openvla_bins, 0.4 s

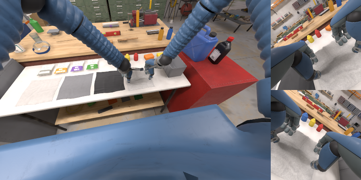R 131 -149 883, 0 57 82, -26 -80 55, 48, tips 26 38 198, 37 112 200, 7 112 200, -22 113 193. L -68 -115 859, 0 57 82, 15 81 -56, 48, tips 26 -38 198, 37 -112 200, 7 -112 200, -22 -113 194. Camera 1474, 0 -58 -81

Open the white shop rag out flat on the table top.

128 130 130 127 129 128 80 128 128 128 128 128 128 128 128 128 128 128 128 128 130 130 128 128 128 81 128 128 128 128 128 128 128 128 128 128 128 128
